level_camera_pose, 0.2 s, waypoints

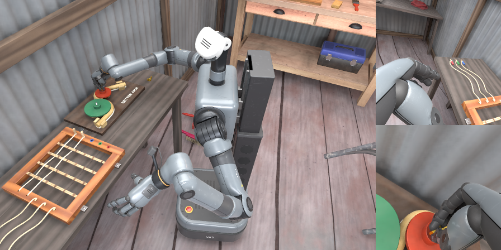R -484 985 1236, 1 100 0, -85 1 53, 2, tips 12 37 122, 24 47 121, 6 64 124, -14 43 57. L -202 801 468, -66 63 41, 44 -13 89, 96, tips 17 13 122, 29 -106 123, 6 -107 125, -18 -107 121. Base. Camera 1077, 1 72 69, 100 -1 0
R379746559501600500415501553002t500500500i500500500m500500500r500500500 L449700367434563541544487589096t500500500i500500500m500500500r500500500 B500500500

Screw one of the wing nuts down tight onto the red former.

R378746559501600501427500569000t514537479i500496498m500476487r500499500
